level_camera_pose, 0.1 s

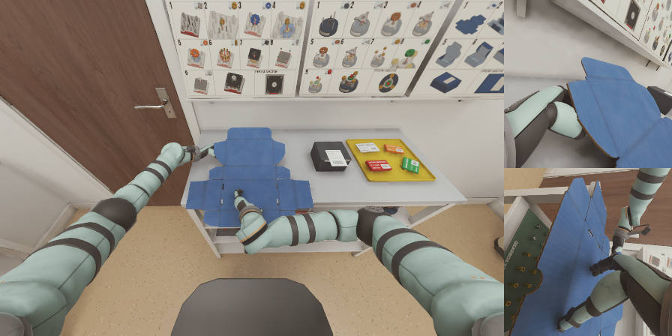R -5 536 298, 39 71 59, -78 -9 62, 81, tips 16 -9 104, 15 91 103, 3 90 105. L -105 508 498, 88 42 -22, -25 0 -97, 2, tips 13 -32 104, 18 -47 105, 3 -47 105. Base. Head 0 45. Camera 549, 0 76 65, 100 0 0
R499634325539571559422491562081t500500500i500500500m500500500 L474627375588542478475500403002t500500500i500500500m500500500 B500500500 E500500

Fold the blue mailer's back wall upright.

R499635325541576550422500563081t498499499i504496501 L474626374586544474471500404002m499500500
